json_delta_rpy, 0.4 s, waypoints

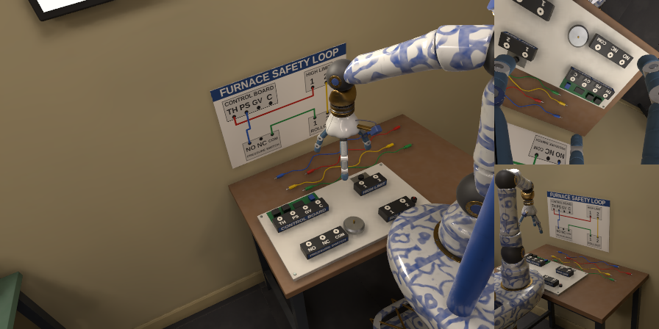R 353 179 308, 0 0 -100, 0 100 0, 142, tips 0 -82 147, 71 41 147, -71 41 147. Base. Camera -289 593 947, 76 -16 -63, -35 -92 -19

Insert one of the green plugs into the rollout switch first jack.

{"arm": {"position": {"x": 3.8, "y": -12.2, "z": -6.0}, "grip": 0.98, "thumb": {"thumb_x": 0.0, "thumb_y": 5.0, "thumb_z": 0.0}, "index": {"index_x": -5.0, "index_y": -3.0, "index_z": 0.0}, "middle": {"middle_x": 5.0, "middle_y": -3.0, "middle_z": 0.0}}, "base": {"forward": 0.0, "left": 0.1, "turn_left": 0.0}}
